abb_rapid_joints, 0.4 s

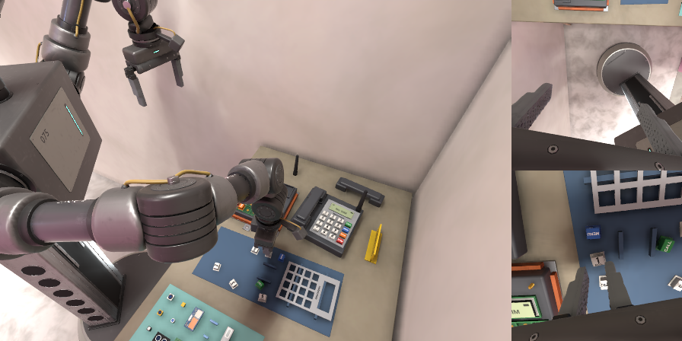R joints 103 20 -126 82 -60 16 0, 596 -227 48, 0 1 -100, -47 -88 -1, 22. L joints 148 12 -104 112 -65 52 145, 376 70 394, 0 0 -100, -76 -65 0, 110. Torso joints 744. Base. Camera 495 -614 754, 12 69 -71, 98 -19 -1
T_ROB_R: MoveAbsJ [103.0,20.3,-126.2,82.3,-59.6,16.3,0.4], vmax, fine, tool0;
T_ROB_R: g_MoveTo 22.3;
T_ROB_L: MoveAbsJ [148.2,12.5,-103.7,111.7,-65.4,52.3,144.8], vmax, fine, tool0;
T_ROB_L: g_MoveTo 110.0;
Set_torso [744.5];
Set_base [0.0,0.0,0.0];

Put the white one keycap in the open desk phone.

T_ROB_R: MoveAbsJ [102.4,20.2,-126.6,81.6,-59.4,16.1,-0.5], vmax, fine, tool0;
